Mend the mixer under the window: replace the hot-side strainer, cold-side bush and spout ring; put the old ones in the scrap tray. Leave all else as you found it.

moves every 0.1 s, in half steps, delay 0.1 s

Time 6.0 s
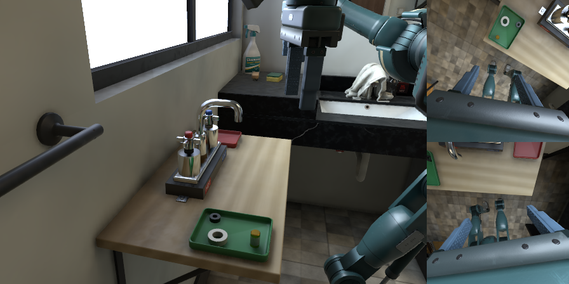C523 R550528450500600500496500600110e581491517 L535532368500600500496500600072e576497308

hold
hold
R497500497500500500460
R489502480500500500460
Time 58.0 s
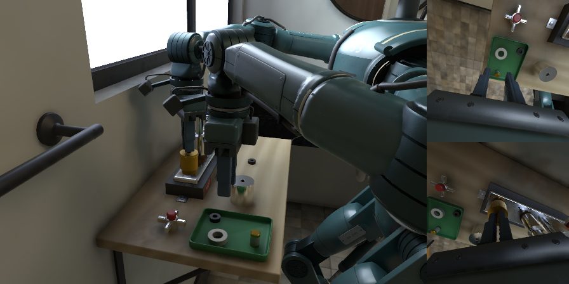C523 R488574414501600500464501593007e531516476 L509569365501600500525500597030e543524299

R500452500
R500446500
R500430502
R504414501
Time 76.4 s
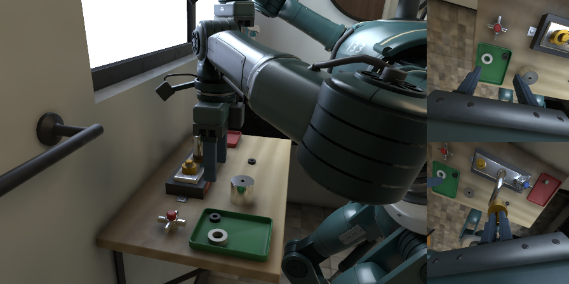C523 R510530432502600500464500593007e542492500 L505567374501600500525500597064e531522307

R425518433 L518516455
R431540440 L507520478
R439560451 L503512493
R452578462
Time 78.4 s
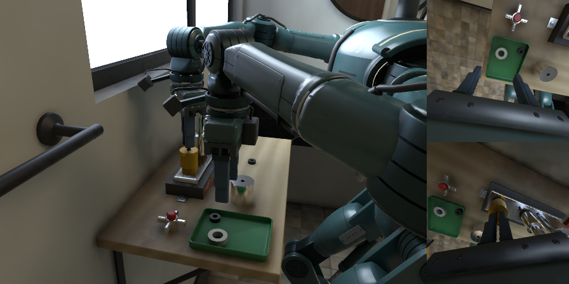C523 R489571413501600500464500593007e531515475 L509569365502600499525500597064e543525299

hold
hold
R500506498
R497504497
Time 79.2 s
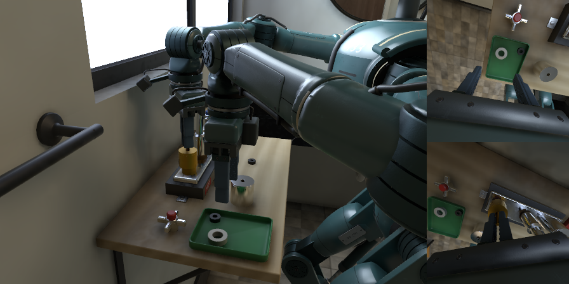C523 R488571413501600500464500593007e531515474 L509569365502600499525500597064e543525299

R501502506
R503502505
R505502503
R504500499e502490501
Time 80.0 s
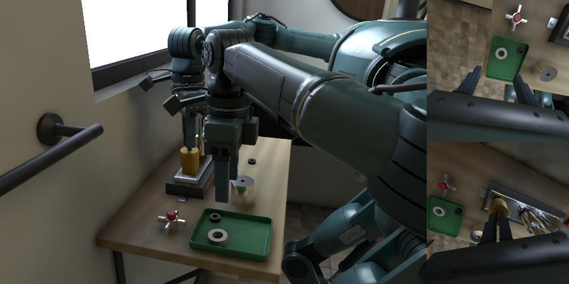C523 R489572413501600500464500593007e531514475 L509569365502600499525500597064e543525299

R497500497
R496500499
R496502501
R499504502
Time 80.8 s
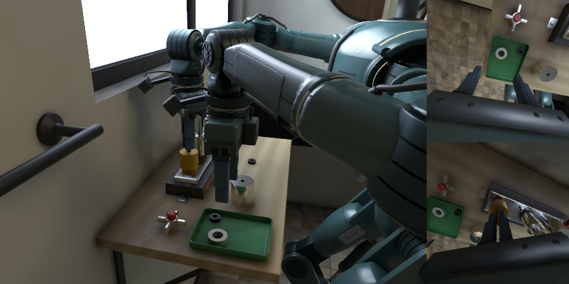C523 R488572413501600500464500593007e531515475 L509569365502600499525500597064e543525299

hold
R500506500
R498512500500500500540
R498510500500500500540
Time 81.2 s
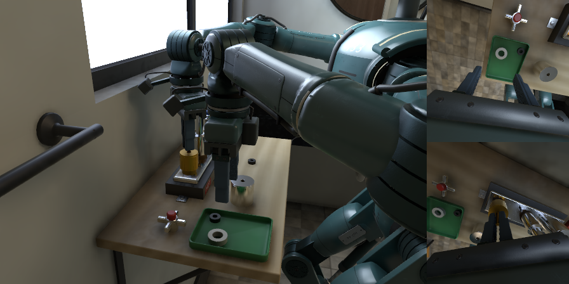C523 R488573413501600500464500593008e531515475 L509569365502600499525500597064e543525299

R500502500500500500538
hold
hold
hold
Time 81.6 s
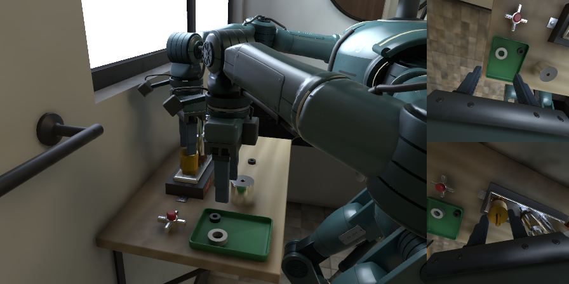C523 R488574413501600500464500593044e531516475 L509569365502600499525500597064e543525299

hold
hold
R500502500
R500514500
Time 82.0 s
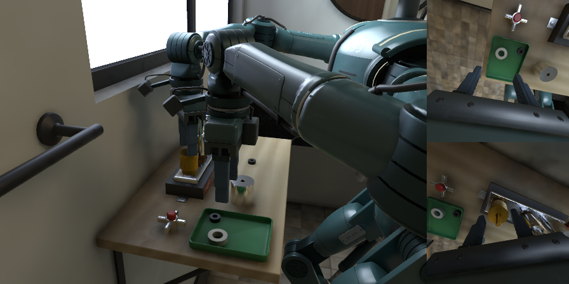C523 R488574413501600500464500593050e531516475 L509569365502600499525500597064e543525299

R500526500
R500528500
R500522500
R500512500
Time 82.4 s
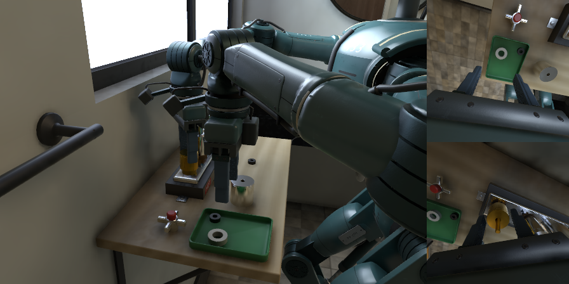C523 R488579413501600500464500593050e531518475 L509569365502600499525500597064e543525299

hold
hold
R500500500500500500483
hold
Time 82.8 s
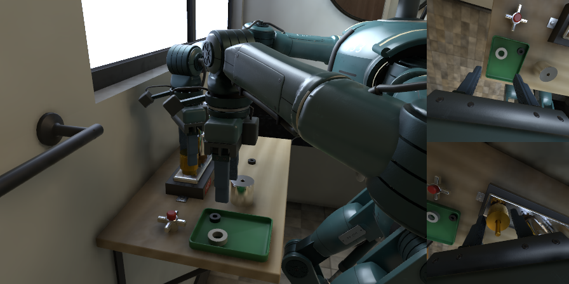C523 R488580414501600500464500593050e531519475 L509569365502600499525500597064e543525299

hold
hold
hold
hold
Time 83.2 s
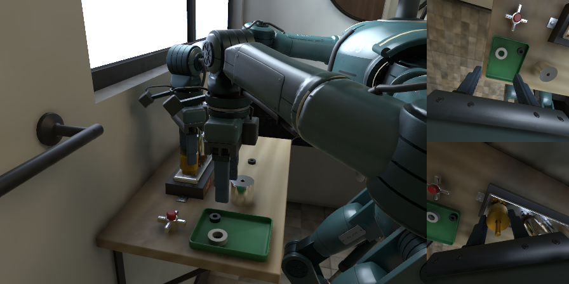C523 R488580414501600500464500593041e531519475 L509569365502600499525500597064e543525299

R500502500500500500490
R500504500500508500500
R500504500500546500500
R500504500500586500500
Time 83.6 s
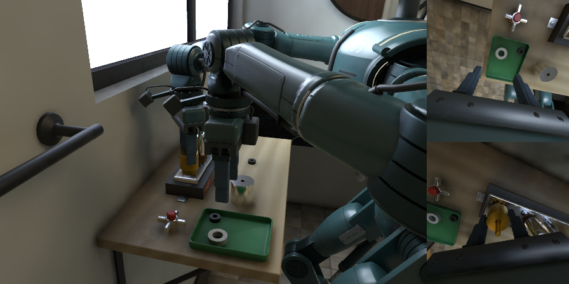C523 R488580414501600500470500595041e531519475 L509569365502600499525500597064e543525299

R500504500500606498500
R500504498500610498500
R500504498501610498500
R500504498502610500500
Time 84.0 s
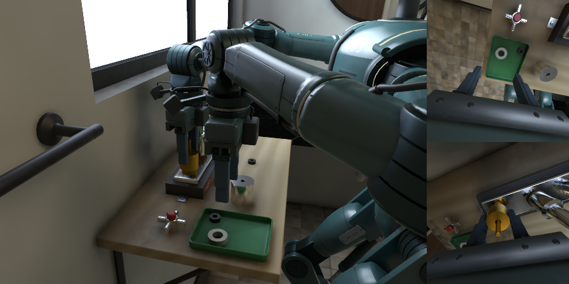C523 R488580414501600500545500589041e531518475 L509569365502600499525500597064e543525299

R500504498502612500500
R499504496502612500500e502488491
R499504496501610498500
R499504496501610498500
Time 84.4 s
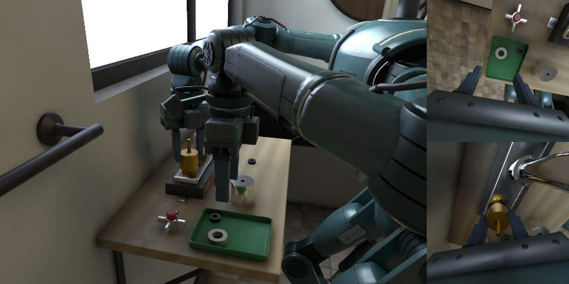C523 R489580414500600500596500528041e531516475 L509569365501600499525500597064e543525299

R497504495500612498500
R497504495500612498500
R497504495500610498500e504486489
R495504495500610498500
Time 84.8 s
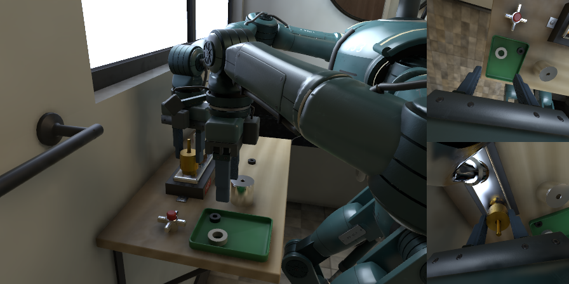C523 R489580414500600500586500449041e531513474 L509569365502600499525500597064e543525299

R495504495500612498500
R495502495500612498500
R495502495500610500500
R493502497500610500500
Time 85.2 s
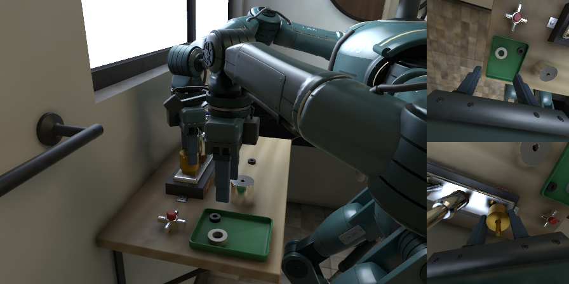C523 R489580414501600500521500402041e532510473 L509569365502600499525500597064e543525299

R493502497500612500500
R493502497500604500500
R493502497500566502500
hold
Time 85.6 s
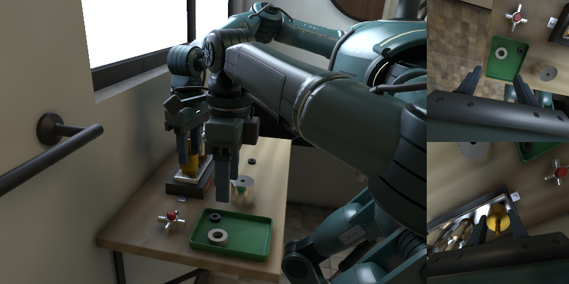C523 R489580414502600499449500414041e533508471 L509569365502600499525500597064e543525299

R494502499500506502500
hold
hold
R494502499500500502512
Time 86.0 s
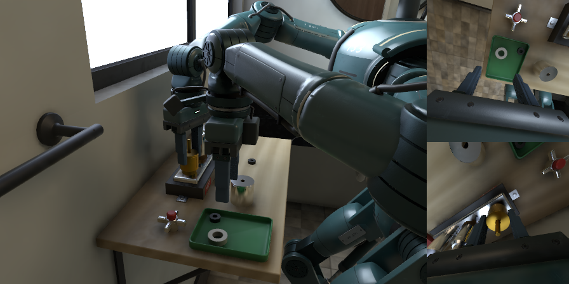C523 R489580414501600499444500417041e533507471 L509569365502600499525500597064e543525299

hold
hold
hold
R502500500500492500500
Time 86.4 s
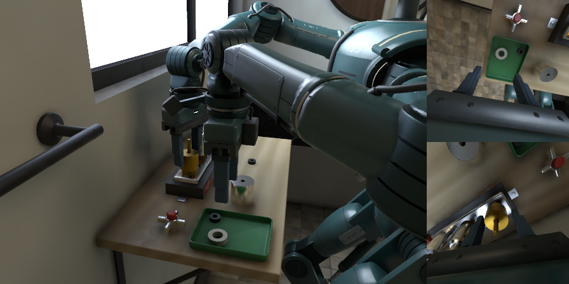C523 R488580413501600500444500417053e533507471 L509569365502600499525500597064e543525299

R500500500500454500500
R500500500500414500500
R500500500500396500500
R500500500498392500500
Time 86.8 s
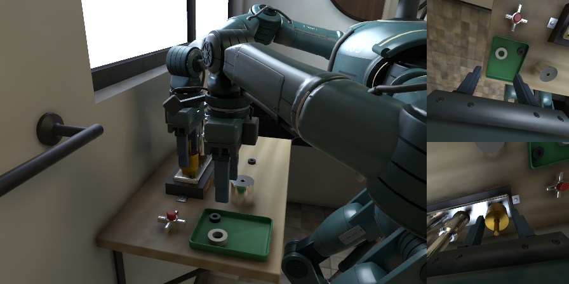C523 R488580413501600500484500401053e533509472 L509569365502600499525500597064e543525299

R500500500498390500500
R500500500499390502500e497506505
R500500500499390502500
R500500500500392500500
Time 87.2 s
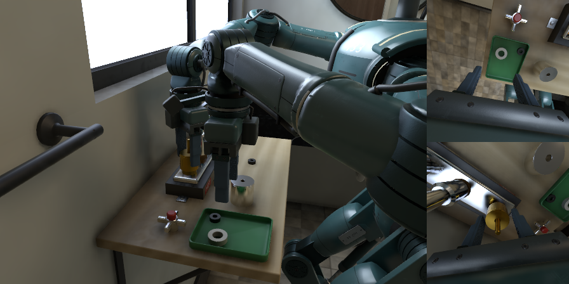C523 R488580413501600500562499421053e532512473 L509569365502600499525500597064e543525299

R500502500500392500500
R500500500498390500500
R500500502498390500500
R500500500500390502500
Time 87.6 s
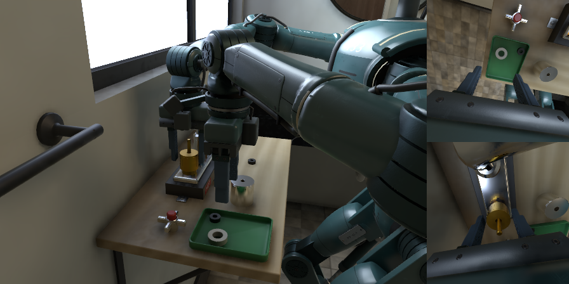C523 R488580414501600500600499491053e531514474 L509569365502600499525500597064e543525299

R500500500500390502500
R500500500498392500500
R500500500498392500500
R500500500500390500500
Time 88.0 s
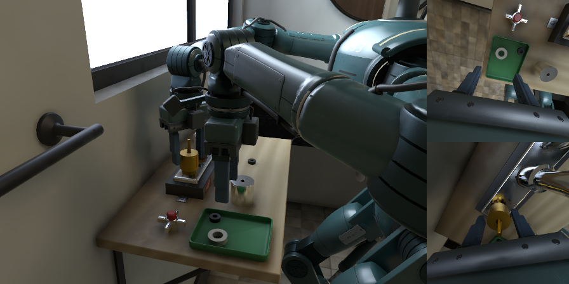C523 R488580414501600500575500567053e531517475 L509569365502600499525500597064e543525299

R500500500500390500500
R500500500500390500500
R500500500498392500500
R500500500498398500500e500498500
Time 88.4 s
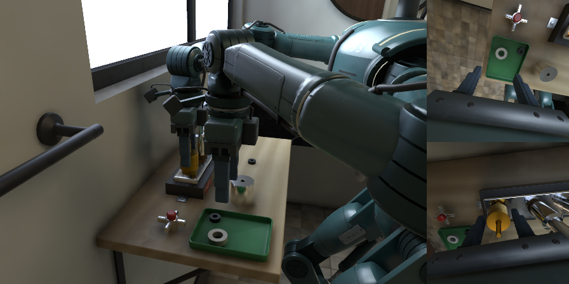C523 R488580413501600500502500600053e531519475 L509569365502600499525500597064e543525299

R498502500500436500500
R500500500
R500500500500496500500
R500500500500500500480
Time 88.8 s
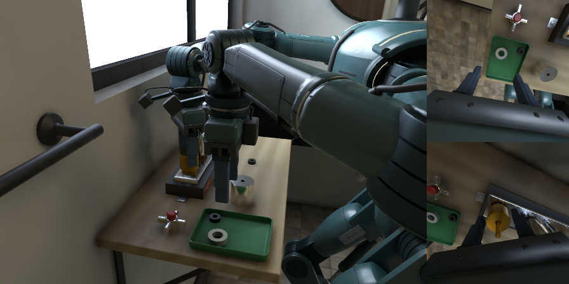C523 R488580413501600500464500593053e531519475 L509569365502600499525500597064e543525299

hold
hold
R500500500
R500500500500508500500
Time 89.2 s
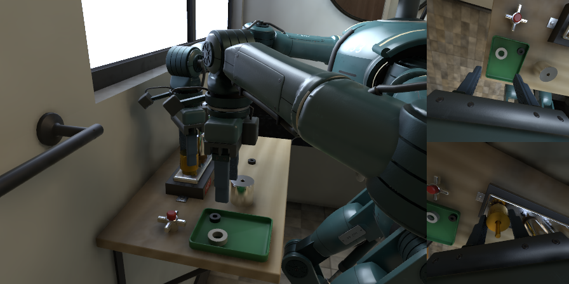C523 R488580413501600500464500593041e531519475 L509569365502600499525500597064e543525299

R500500500500546500500
R500500500500586500500
R500500500500606500500
R500500498502608500500
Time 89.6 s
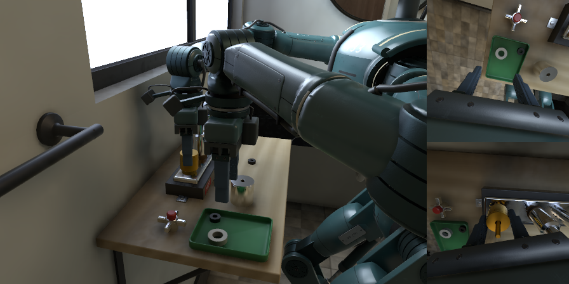C523 R488580414501600500506500600041e531518475 L509569365502600499525500597064e543525299

R500500498502608500500
R500500498502610500500
R499500496501610498500
R499498496501610498500
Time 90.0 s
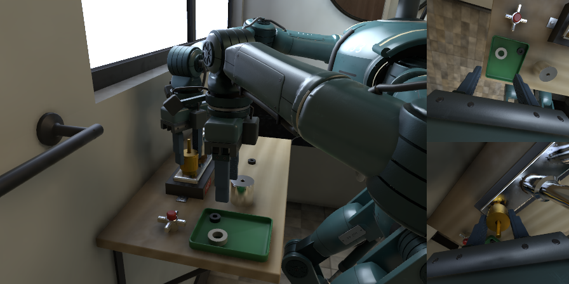C523 R488580414501600500577500564041e531517475 L509569365502600499525500597064e543525299

R499498496501610498500
R499498494501610498500
R497498495500610498500
R497498495500610500500
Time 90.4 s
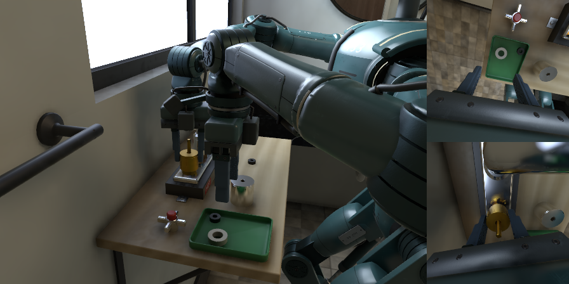C523 R489581414501600500599499487041e531515475 L509569365502600499525500597064e543525299

R497498495500610500500
R495498495500610500500e504484491
R495498495500610500500
R495498495500610500500
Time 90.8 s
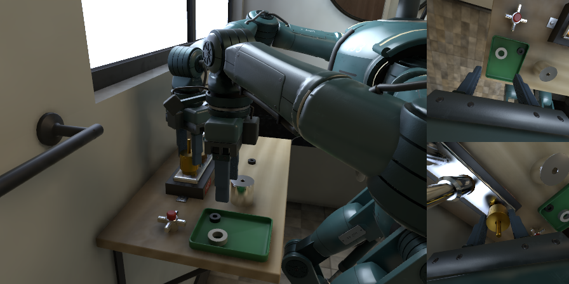C523 R489581414501600500558500418041e532512474 L509569365502600499525500597064e543525299

R493498496500610500500
R493498496500610500500
R493498497500610502500
R493498497502602501500
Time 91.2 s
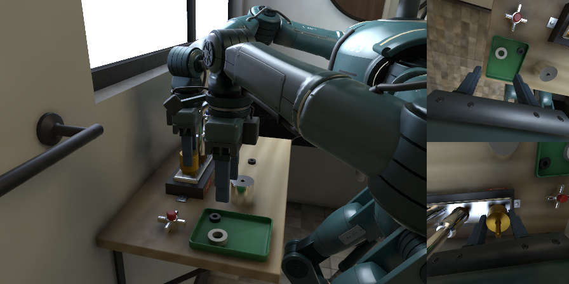C523 R489581414502600500480500402041e532510472 L509569365502600499525500597064e543525299

R494498499502564501500
hold
R494498499500504500500
hold
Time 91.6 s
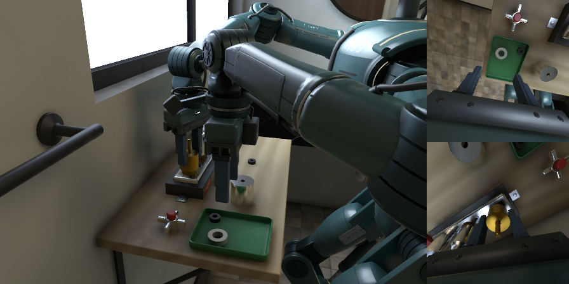C523 R489581413501600499444500417041e533508472 L509569365502600499525500597064e543525299

R494498499500500502512
hold
hold
hold
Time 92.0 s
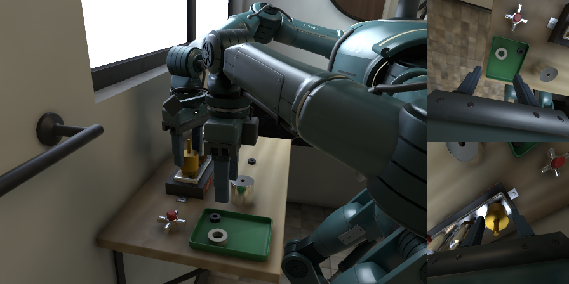C523 R488580413501600499444500417053e533508472 L509569365502600499525500597064e543525299

R500500500500492500500
R500500500500454500500
R500500500500412500500
R500500500500394500500e499508502
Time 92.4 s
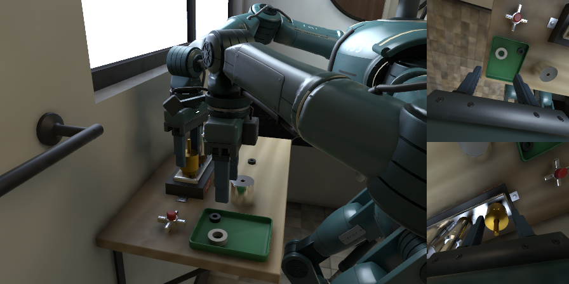C523 R488580413501600500465500406053e533508472 L509569365502600499525500597064e543525299

R500500500500392500500
R500500500500392500500
R500500502498390500500
R500500500498390500500
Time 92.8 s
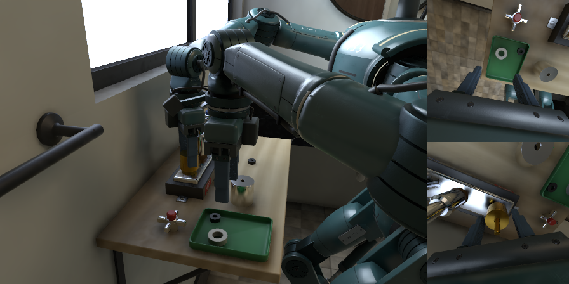C523 R488580413501600500544499410053e532511472 L509569365502600499525500597064e543525299

R500500500499390502500
R500500500499392502500
R500500500498392500500
R500500500500390500500
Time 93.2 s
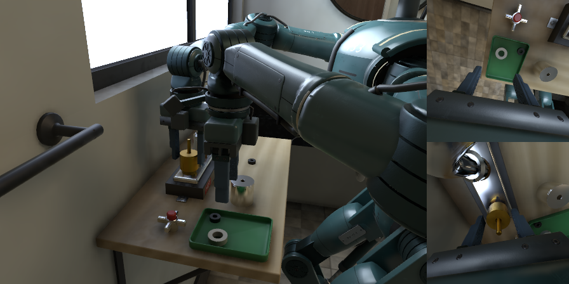C523 R488580413501600500596499471053e531514474 L509569365502600499525500597064e543525299

R498500500500390500500
R500500500500390500500
R500500500498390500500
R500500500498392500500
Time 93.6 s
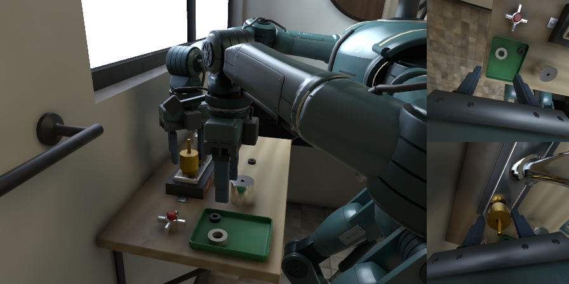C523 R488580413501600500586499551053e531517474 L509569365502600499525500597064e543525299

R500500500498392500500
R500500500500390502500e500502500
R500500502500390502500
R500500500498390500500
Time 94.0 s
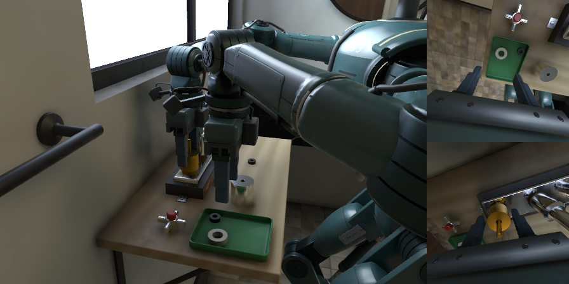C523 R488580413501600500522500598053e531518475 L509569365502600499525500597064e543525299

R500500500498398500500
R500500500500436500500
hold
hold
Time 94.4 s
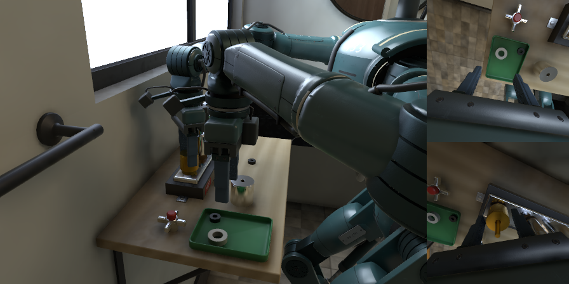C523 R488580413501600500464501593053e530520475 L509569365502600499525500597064e543525299

R500500500500500500480
hold
hold
hold
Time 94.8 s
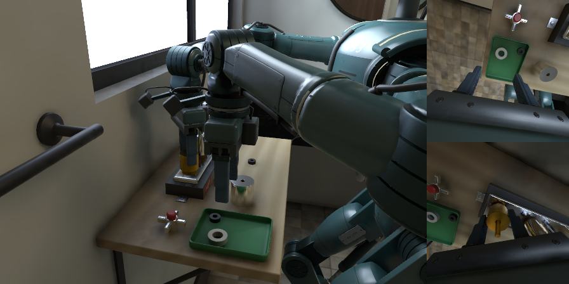C523 R488580413501600500463501593041e530520475 L509569365502600499525500597064e543525299

R500500500500508500500
R500500500500546500500
R500500500500588500490
R500500500502606500500
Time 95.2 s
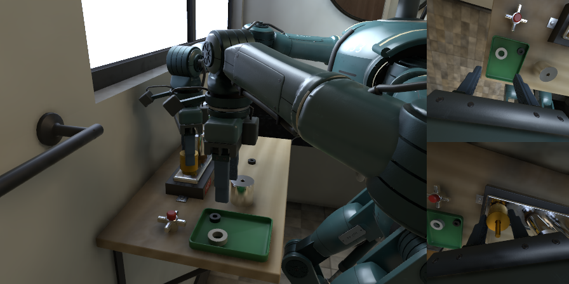C523 R488580414501600500486500599041e530519475 L509569365502600499525500597064e543525299

R500500498502608500500
R500500498501610498500
R500500498501610498500e503486493
R499500496501610498500
